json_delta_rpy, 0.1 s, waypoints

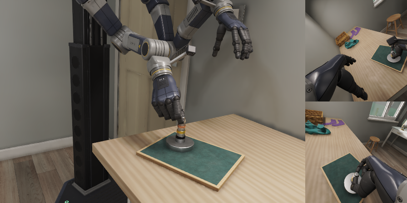R 554 -161 83, 37 24 -90, 55 -84 0, 7, tips 18 31 107, 18 61 108, 7 45 63, -10 43 56, -22 41 51. L 548 69 260, 3 -10 -99, -91 41 -7, 96, tips 15 12 123, 21 -106 124, 4 -106 125, -13 -107 122, -28 -104 102. Base. Camera 888 -683 323, -62 73 -29, 75 66 6

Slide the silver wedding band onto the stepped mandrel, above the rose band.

{"right": {"position": {"x": 0.8, "y": 0.0, "z": -0.5}, "grip": 0.16, "thumb": {"thumb_x": -0.5, "thumb_y": -7.1, "thumb_z": 0.1}, "index": {"index_x": -0.7, "index_y": 7.2, "index_z": 0.0}, "middle": {"middle_x": 0.0, "middle_y": -1.0, "middle_z": 0.8}, "ring": {"ring_x": -0.2, "ring_y": -0.6, "ring_z": 0.6}, "little": {"little_x": 0.4, "little_y": 0.0, "little_z": 0.1}}, "left": {"position": {"x": 0.5, "y": -0.2, "z": -0.2}, "rotation": {"roll": 0.0, "pitch": -0.1, "yaw": 0.0}}, "base": {"forward": -0.6, "left": 0.4, "turn_left": 0.0}}
